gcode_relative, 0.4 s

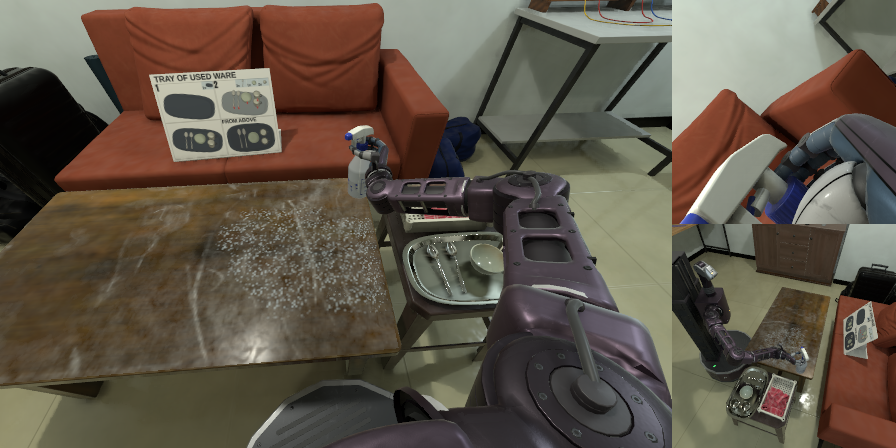R 658 -347 198, 96 28 -1, 28 -96 0, 45, tips 12 10 105, 17 63 105, 3 71 105, -11 67 102, -23 64 92. Base. Head -24 49. Camera 122 -34 572, 60 -27 -75, -41 -91 0

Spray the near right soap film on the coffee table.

G91 G1 X8.9 Y58.2 Z0.5 A0.2 B0.1 C10.4 S40.4
M100 (thumb) -1.8 -18.2 2.0
M100 (index) 1.3 11.5 1.8
M100 (middle) -0.2 8.3 0.8
M100 (ring) 0.5 5.9 0.1
M100 (little) 0.0 3.3 0.0
